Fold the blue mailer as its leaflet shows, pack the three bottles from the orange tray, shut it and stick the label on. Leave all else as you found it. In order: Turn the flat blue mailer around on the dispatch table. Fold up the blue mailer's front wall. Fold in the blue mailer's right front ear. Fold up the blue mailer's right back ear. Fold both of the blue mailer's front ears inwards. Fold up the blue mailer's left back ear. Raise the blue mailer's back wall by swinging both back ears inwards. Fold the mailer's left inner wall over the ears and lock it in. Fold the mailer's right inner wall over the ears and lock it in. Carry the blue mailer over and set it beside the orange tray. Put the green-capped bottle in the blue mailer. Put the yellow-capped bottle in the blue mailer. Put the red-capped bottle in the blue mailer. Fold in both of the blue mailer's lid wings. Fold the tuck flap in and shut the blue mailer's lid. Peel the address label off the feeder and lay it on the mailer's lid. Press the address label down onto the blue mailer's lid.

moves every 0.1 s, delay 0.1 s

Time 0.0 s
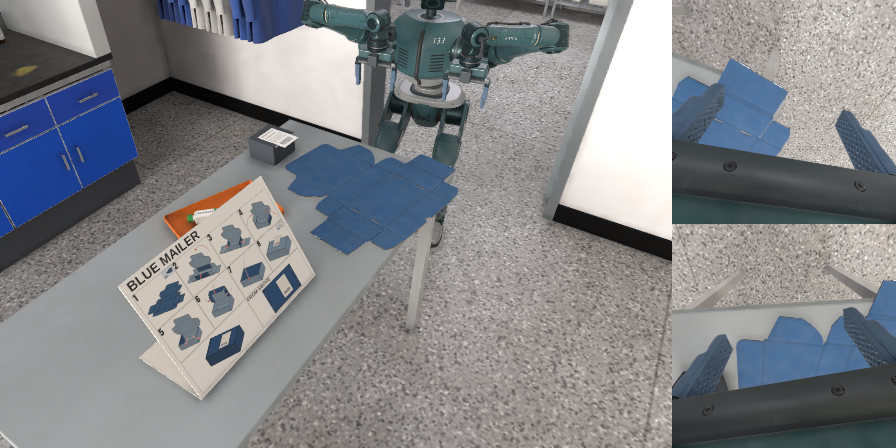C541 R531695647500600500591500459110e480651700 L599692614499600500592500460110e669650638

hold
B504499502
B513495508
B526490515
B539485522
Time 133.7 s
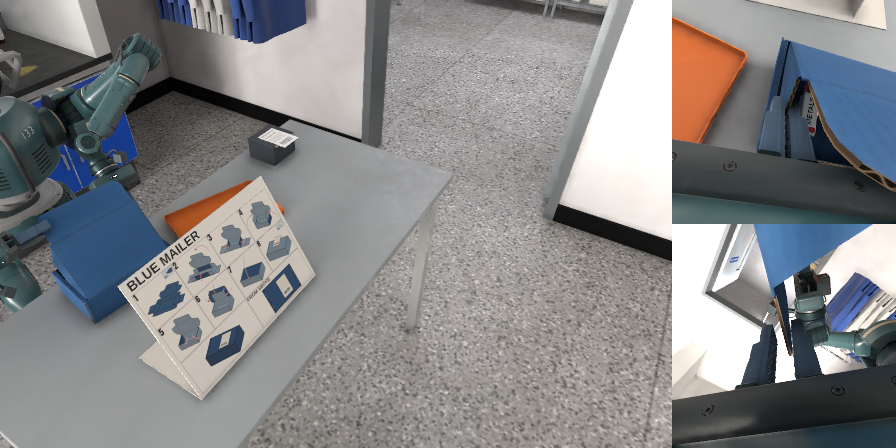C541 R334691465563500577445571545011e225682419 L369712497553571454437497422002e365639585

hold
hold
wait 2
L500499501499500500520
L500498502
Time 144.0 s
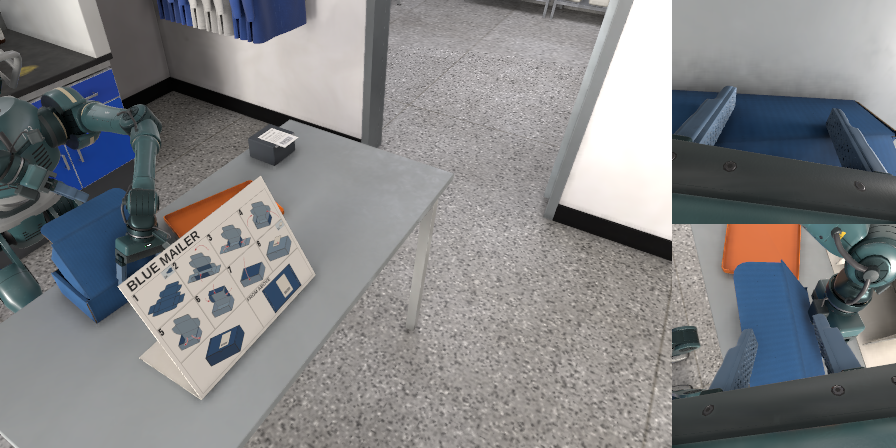C541 R350682478560574531573466441056e254659426 L376732460480595476440469427089e368672545

R497519502500499500500
R495518503500499500500
R493518504e494503497
R492519505
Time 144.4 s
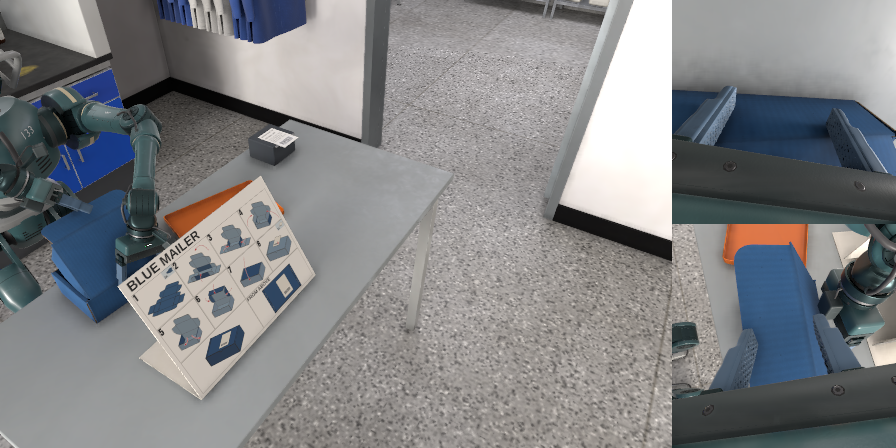C541 R349691478559574532574466442056e253663424 L376732460480595476440469427089e368672545

R492518506
R493518505
R493518505
R493518505
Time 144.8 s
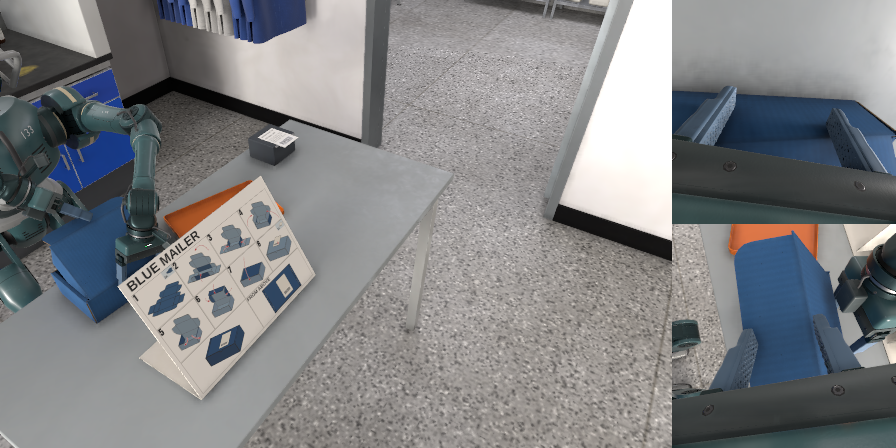C541 R346699481559574532574466442056e250665423 L376732460480595476440469427089e368671545

R494518504
R500517500
R508517494
R514515488
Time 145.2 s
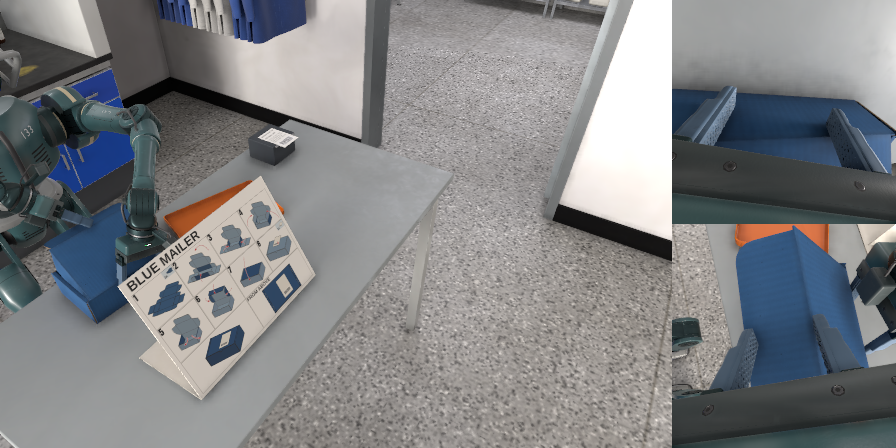C541 R343705483559573533574465443055e249668422 L376731460481595476440469426089e368671545

R516510488
R515508489
R514509490
R510507493
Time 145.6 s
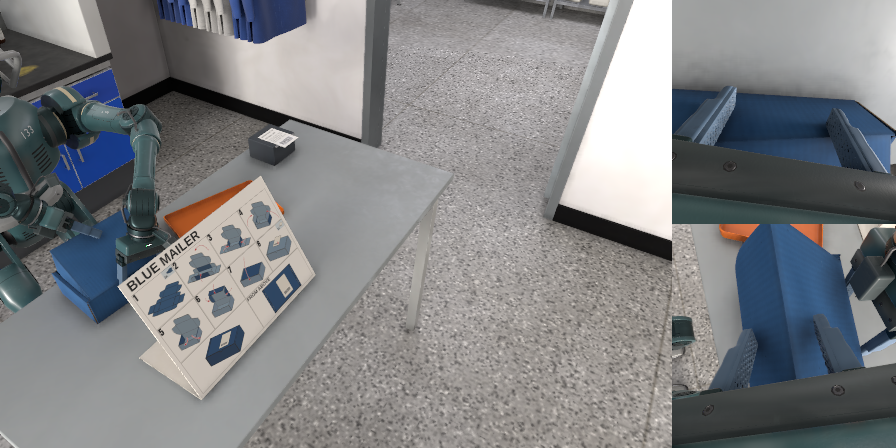C541 R349711478559574533575466443056e253671422 L376732460481595476440469426089e368671545

hold
hold
hold
R501504499
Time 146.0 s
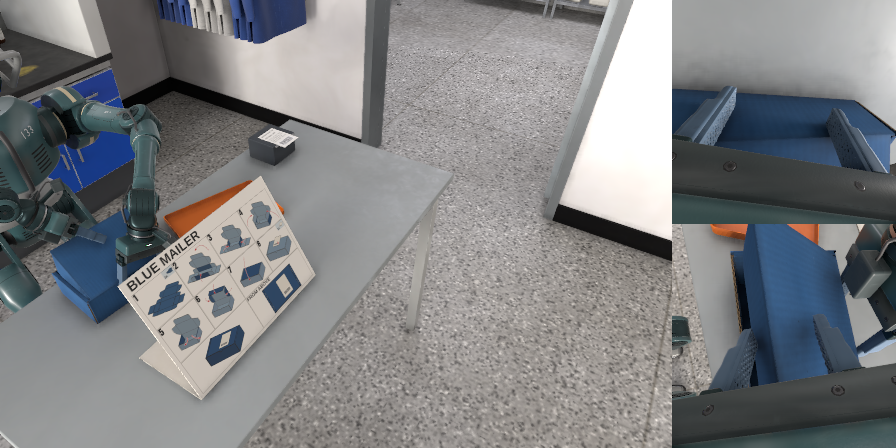C541 R351712477558574533575467442056e254672422 L376732460481595476440469426089e368671545

R500508500e499499500
R499510501
R498509502499500499524
R495509503
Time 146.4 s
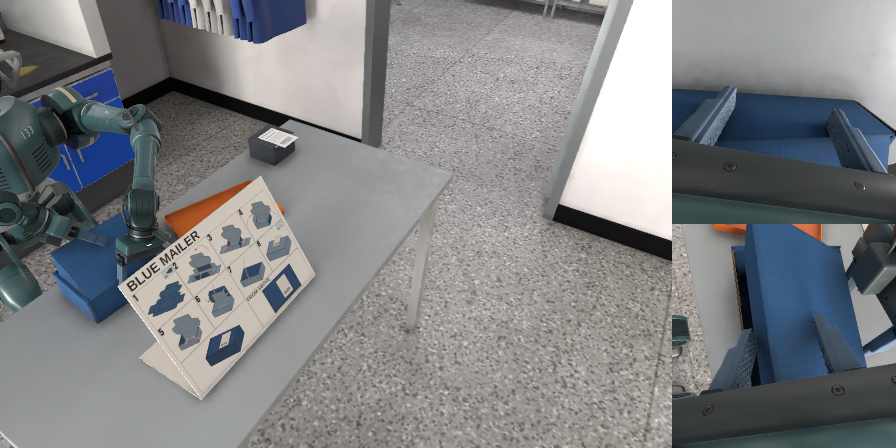C541 R350715477559574533575466443057e253672422 L376732460481595476440469426089e368671545

R493510505
R493510505
R494512505
R495515504
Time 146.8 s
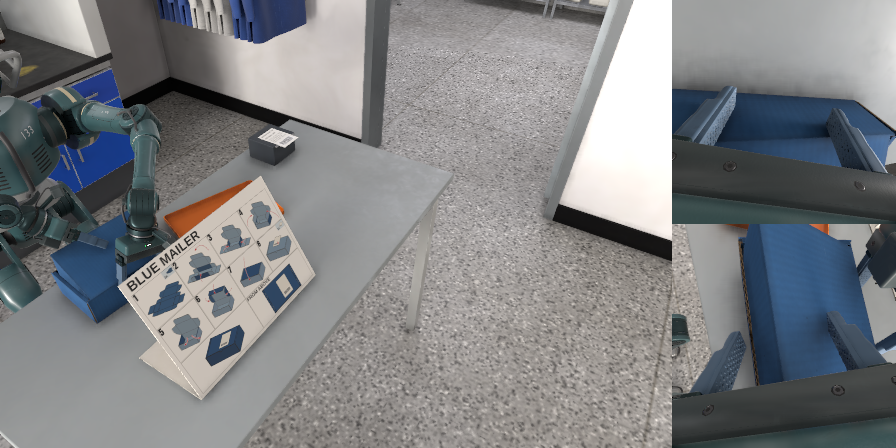C541 R348718479560573532574465443081e252673421 L376732460480595476440469426089e368671545

R496515504
R497516503
R498516502
R499514501
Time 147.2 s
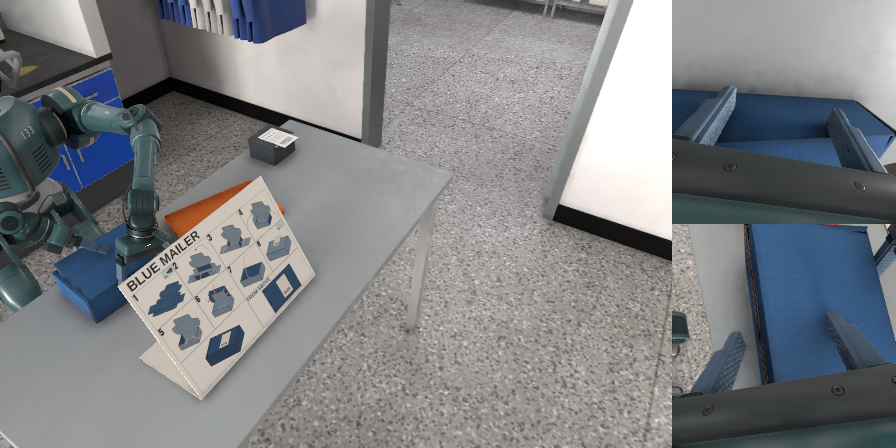C541 R347725480560574532574465443080e252676421 L376732460480595476440469426089e368671545

R499511501
hold
R500503501
hold
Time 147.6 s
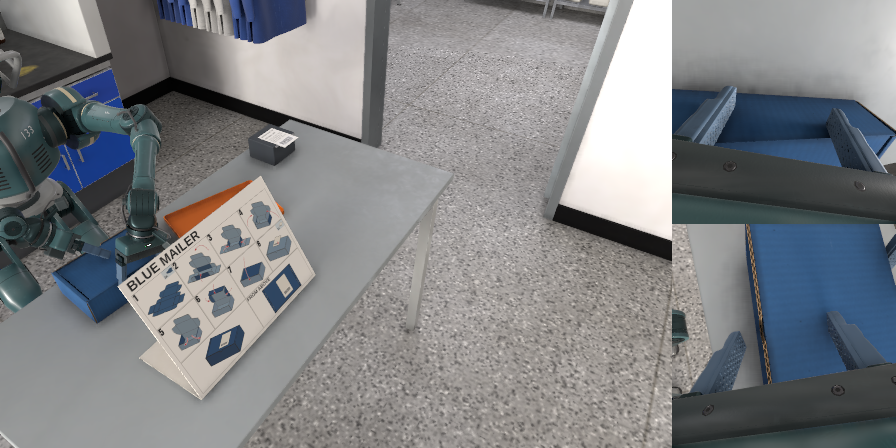C541 R346728480560574532574465443080e252678421 L376732460480595476440469426089e368672545

hold
R500493500 L502492499
R499483499 L504480498
R494471491500501502500e490485500 L510463501499500500500
R489466482498501504500e485482500 L516451504496499500500
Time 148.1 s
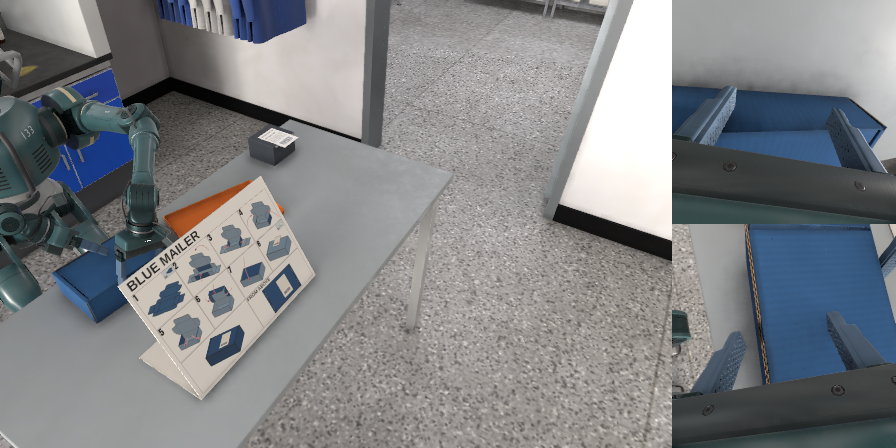C541 R346725480559574532574466443080e252676421 L377728459480595476440469426089e367670545

R490475474495502510500e492481502 L518453497489497501500
R493487470492503516500 L517459487483495502500
R494493467491503520500 L517464481479493503500
R493495466490503522486 L518464479477492502460
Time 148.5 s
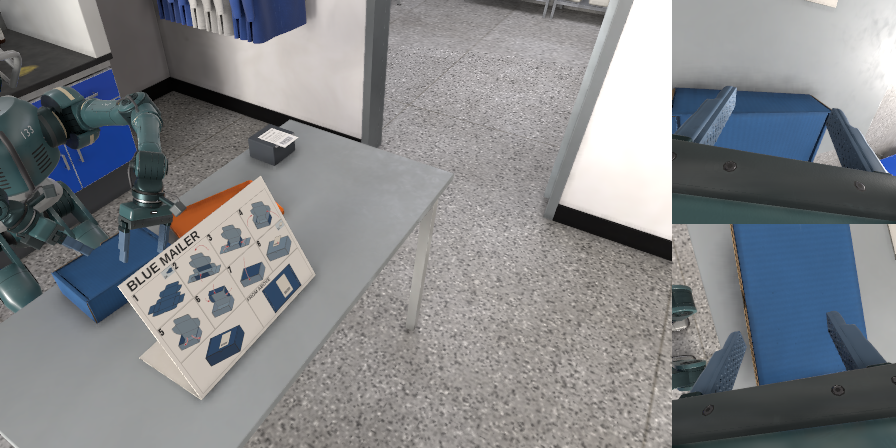C541 R342714468545586523578475442080e249668422 L384706456480588458444454431089e368664549

R493495466489504522500 L520462480476491502460
R494494466489504521500 L522460483476489502460
R494493465489504521500 L525459487477488502460
R493494468490503520500 L528457490477488501460
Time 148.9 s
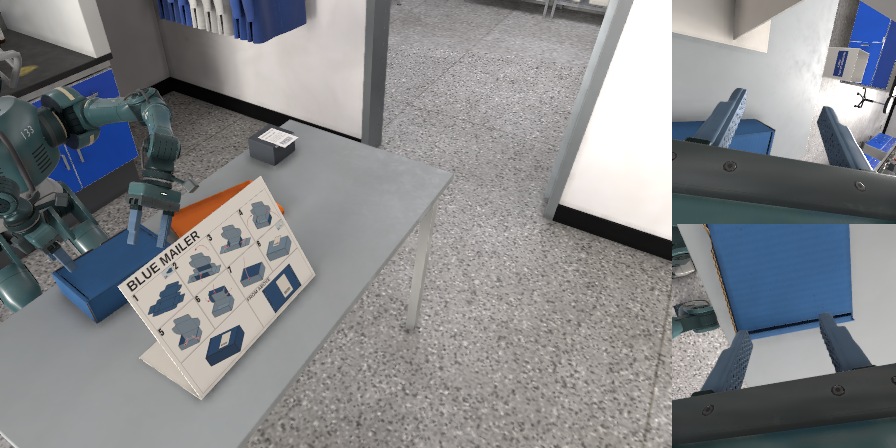C541 R339712454519598510580490441066e257661426 L392691449484570430455432442071e372664556

R495496480493502513500 L531456495478487501468
L533456500479485502500
L535457505479484502500
L537459509480484501500
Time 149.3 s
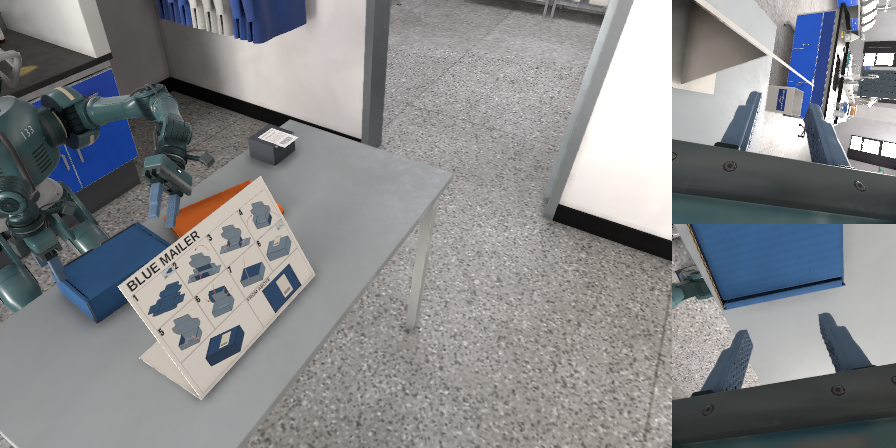C541 R337710446500600500579500439066e264658430 L407669447502539408469413462039e374665563

L540462514481483501500
L540463519482482502500
L541466525483482502500
L541469529484481502500
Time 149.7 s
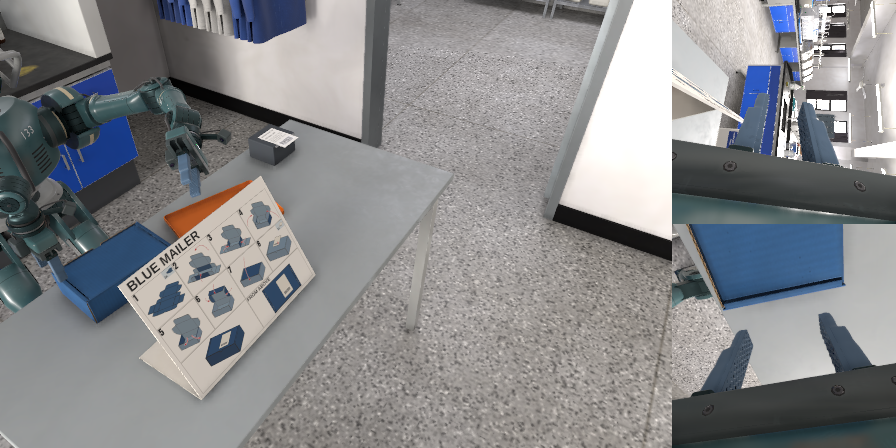C541 R337710446500600500579500439066e264658430 L425652454526512404479404482030e376663570

L540475532485481502500
L537479533486481502500
L536483537488481503500e480460504
L536484542488481503500e481468502
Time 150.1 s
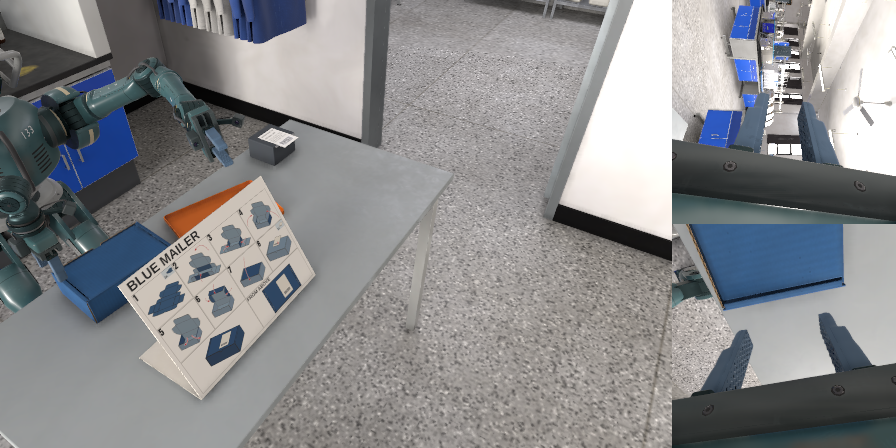C541 R337710446500600500579500439066e264658430 L441642467552494414486401498030e373653576

L538490548488479504500e485476503
L537494552489477505500e491486507
L534499556490476505500e498495513
L531505558491477506500e502502517
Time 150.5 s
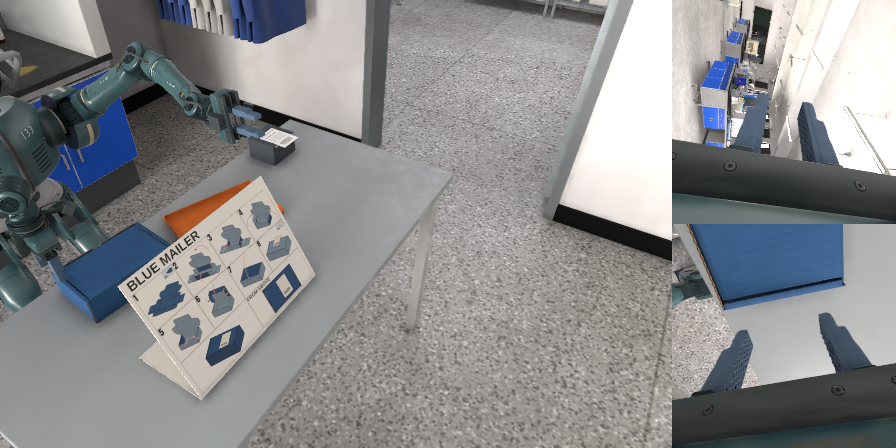C541 R337710446500600500579500439066e264658430 L458638489576485437491401512030e367643579

L527510559492477507500e506507521
L523514561492476507500e509514524
L519519563493476508500e511520526
L515523563494476508500e511524526
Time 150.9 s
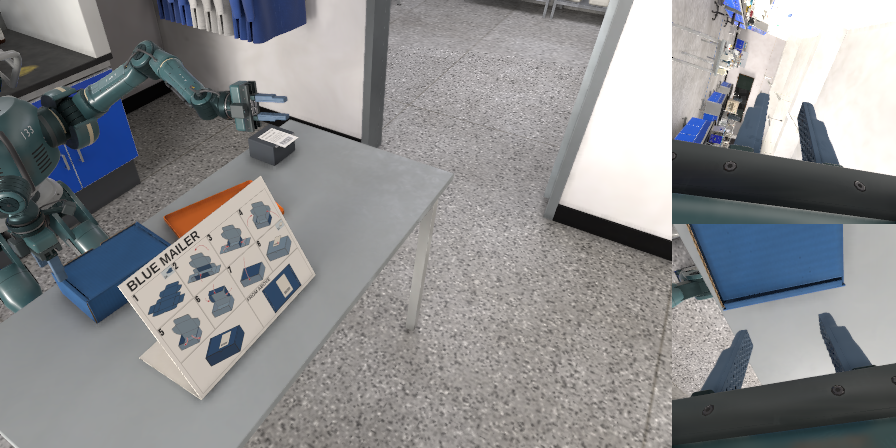C541 R337710446500600500579500439066e264658430 L468641511593487465494402521030e369646588

L509524563495477509500e510526526
L505527564496476509500e509528524
L500530563496476510500e505520519
L495533562497476511500
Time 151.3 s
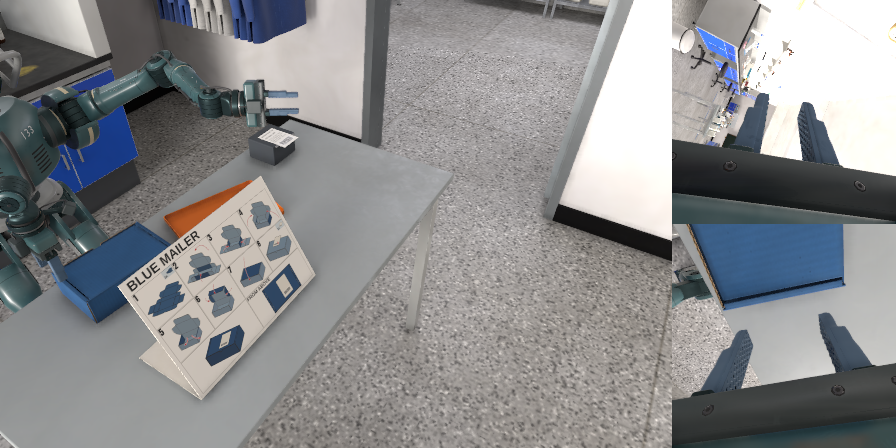C541 R337710446500600500579500439066e264658430 L473652539600499500499404527030e374657599

L489534560498477511500
L484536558498477511500
L480537556499477512500
L476536553500478513500
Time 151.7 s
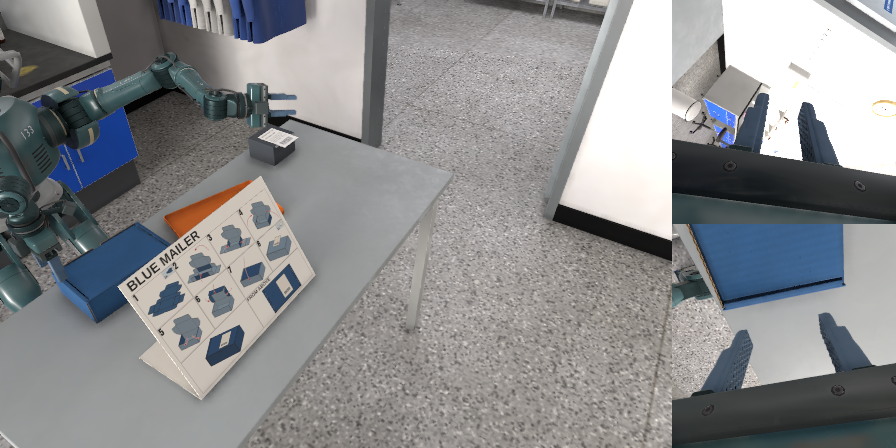C541 R337710446500600500579500439066e264658430 L468670569590519538507405532030e374662608

L471535549500479514500
L467535547500479515500
L464534544501479515500
L461534542502479516500
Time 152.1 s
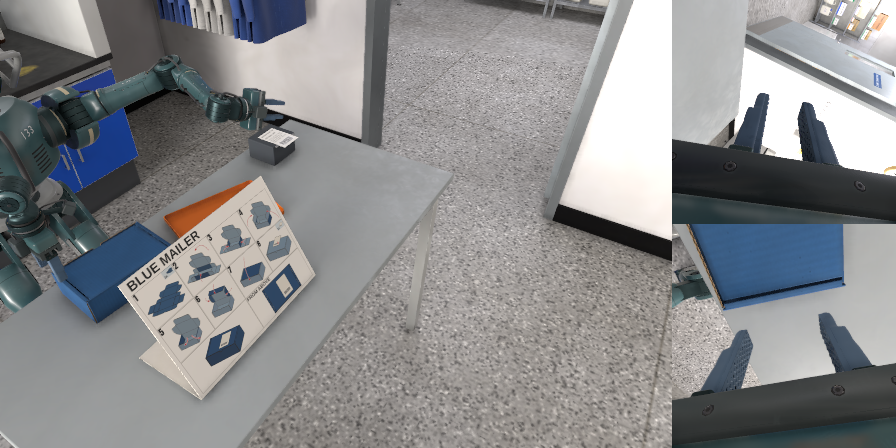C541 R337710446500600500579500439066e264658430 L456685591568537563517408535030e373666615

L469525531502484512500
L486510513501492506500
L497502503
hold
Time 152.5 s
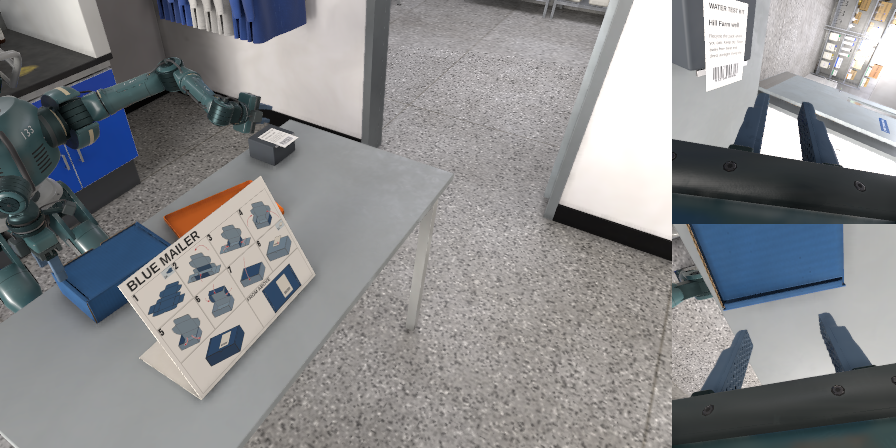C541 R337710446500600500579500439066e264658430 L445694601549544575525410536030e372670619

hold
L508517493504500497500
L514535487508500494500
L515543488510500493500e513511474
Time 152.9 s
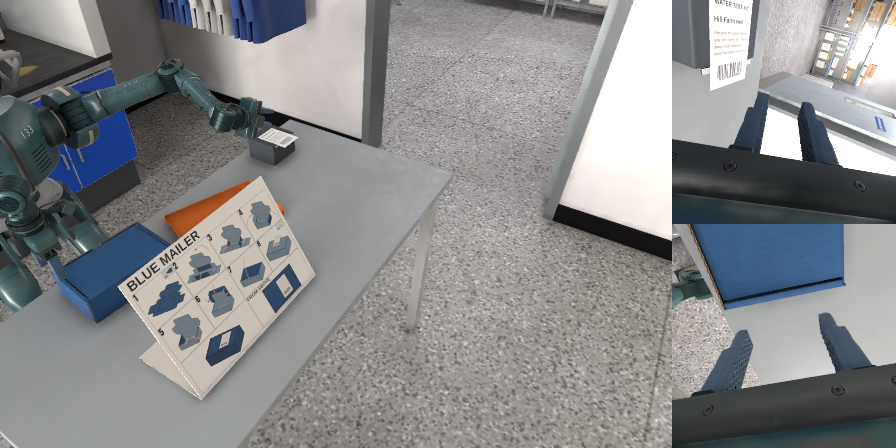C541 R337710446500600500579500439066e264658430 L448699599550539577522408533030e373671617

L512542493509501494500
L508536499507501496500
L506529506505500497500
L507518512
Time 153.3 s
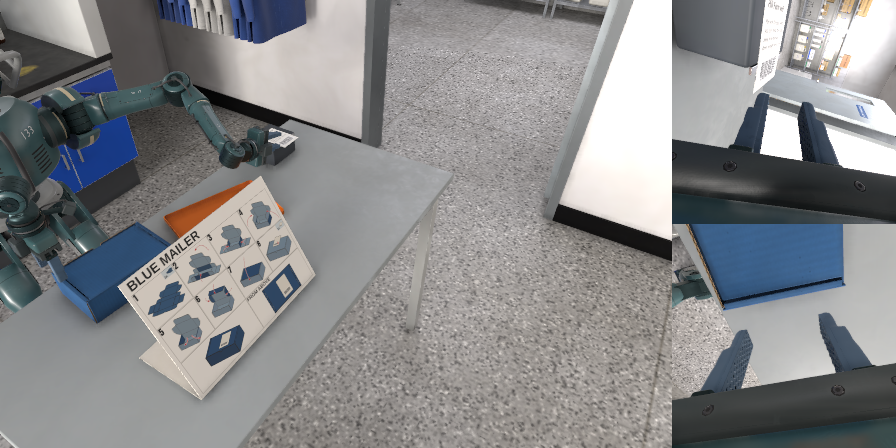C541 R337710446500600500579500439066e264658430 L452716597553525581514403521030e378677608

L509509514
L509506515e498508508
L508506514
L506504511
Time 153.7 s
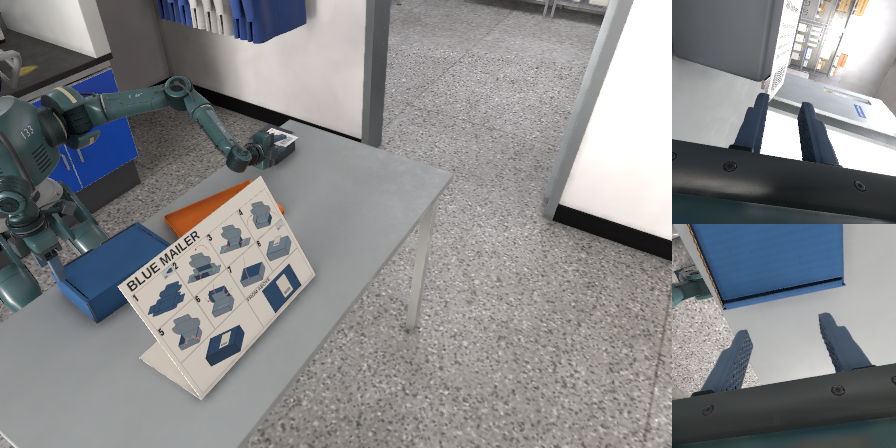C541 R337710445500600500579500439066e264658430 L456720602553524581513403521030e378681608

L504503510500500500470
hold
L502502508
hold
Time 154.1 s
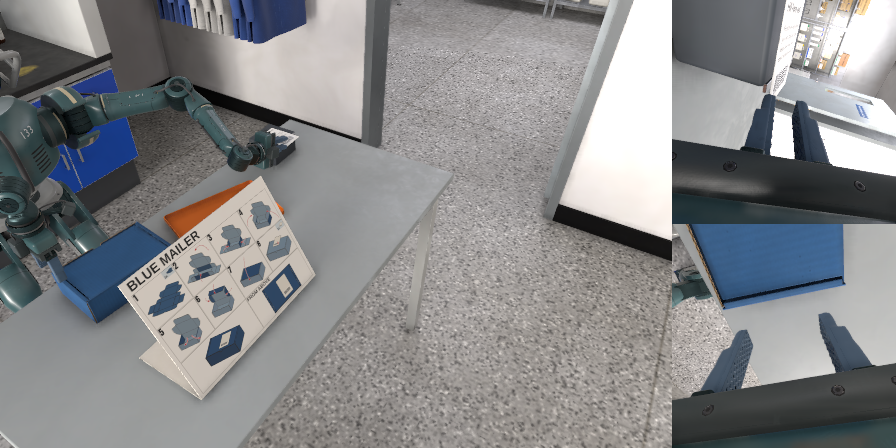C541 R337710445500600500579500439066e264658430 L456721603554525581514403521018e378681609

L502502505501500500500
hold
hold
hold
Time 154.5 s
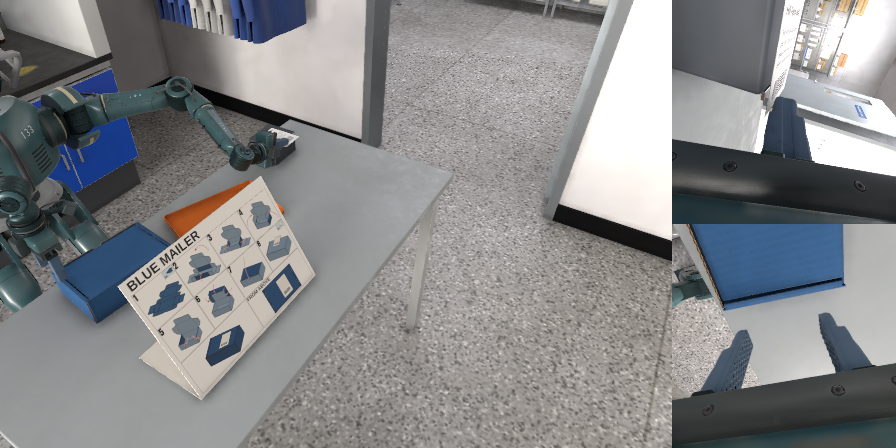C541 R337710446500600500579500439066e264658430 L457721605553524581513403520000e378682610

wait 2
L496497493
L492495487500500500532
L492496486501499499500
L493499488502499499500
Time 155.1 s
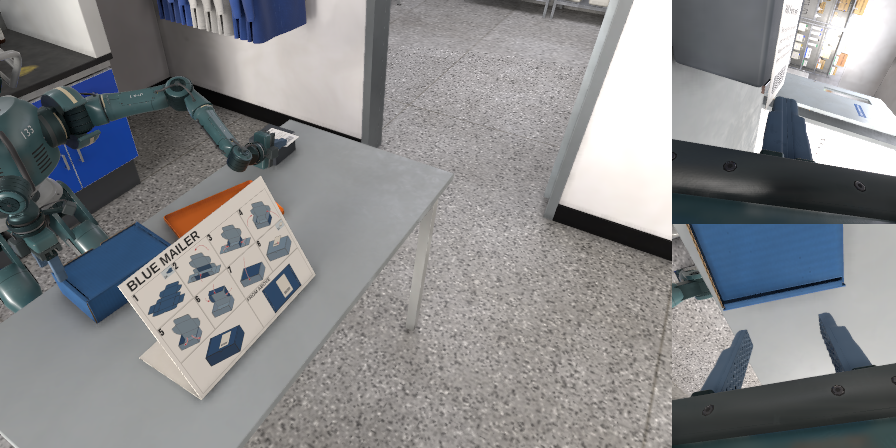C541 R337710446500600500579500439066e264658430 L455720602553524581513403520003e378681609

L496505492505497497500
L500509496508496495500
L501508498
hold
